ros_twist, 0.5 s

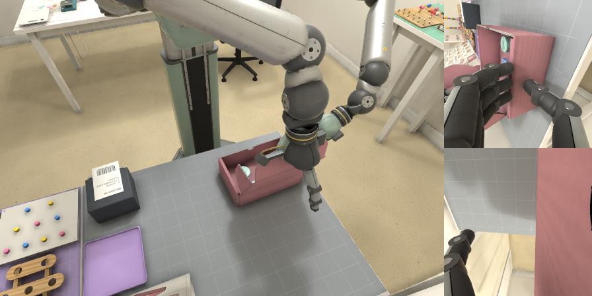R 630 -23 170, 15 5 -99, -99 7 -14, 120, tips 0 -70 145, 23 68 147, 0 68 147, -23 68 147. L 490 106 69, -5 -86 -51, 3 51 -86, 12, tips 0 16 145, 23 -14 147, 0 -14 147, -23 -14 147. Base. Camera 847 -313 686, -58 27 -77, 45 89 -2

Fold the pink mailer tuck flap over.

right_twist: {linear: {x: -0.045, y: 0.002, z: -0.068}, angular: {x: -0.03, y: -0.48, z: 0.00}}
right_gripper: {position: 0.120}
right_thumb: {thumb_x: 0.000, thumb_y: 0.000, thumb_z: 0.000}
right_index: {index_x: 0.000, index_y: 0.000, index_z: 0.000}
right_middle: {middle_x: 0.000, middle_y: 0.000, middle_z: 0.000}
right_ring: {ring_x: 0.000, ring_y: 0.000, ring_z: 0.000}
left_twist: {linear: {x: -0.001, y: 0.000, z: 0.000}, angular: {x: 0.00, y: 0.00, z: 0.00}}
left_gripper: {position: 0.000}
left_thumb: {thumb_x: 0.000, thumb_y: 0.000, thumb_z: 0.000}
left_index: {index_x: 0.000, index_y: 0.000, index_z: 0.000}
left_middle: {middle_x: 0.000, middle_y: 0.000, middle_z: 0.000}
left_ring: {ring_x: 0.000, ring_y: 0.000, ring_z: 0.000}
cmd_vel: {linear: {x: 0.000, y: 0.000}, angular: {z: 0.000}}
